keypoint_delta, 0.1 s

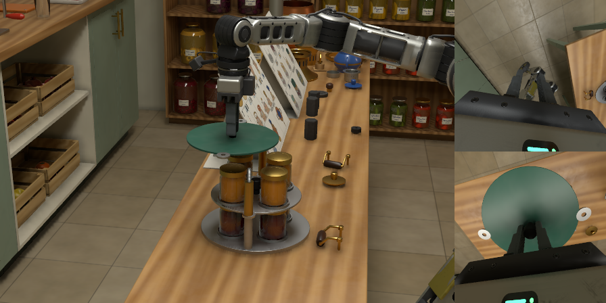R 14 536 1538, 0 100 0, 18 0 98, 23. L 401 501 1013, 0 100 0, -70 0 72, 30. Base. Camera 774, 0 36 93, 100 -1 0

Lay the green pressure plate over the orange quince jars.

R499507498504500523495500477 L500500500 B500500500
